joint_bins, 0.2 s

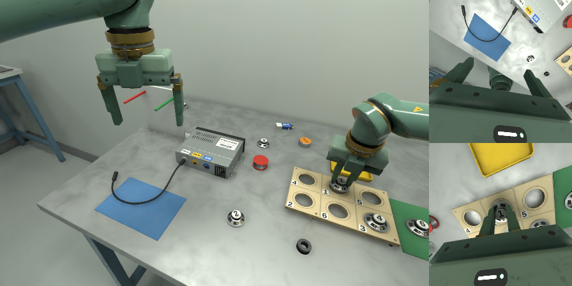R joints 113 41 -115 82 -111 84 -138, 608 -297 54, 15 -7 -99, -44 -90 0, 24. L joints 126 31 -94 85 154 -125 102, 529 164 260, 0 0 -100, 6 -100 0, 110. Torso joints 262. Base. Camera 186 7 462, 80 7 -59, 8 -100 0

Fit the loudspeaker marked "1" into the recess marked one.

125 128 129 127 129 125 128 29 128 128 128 128 128 128 128 255 128 128 128 128
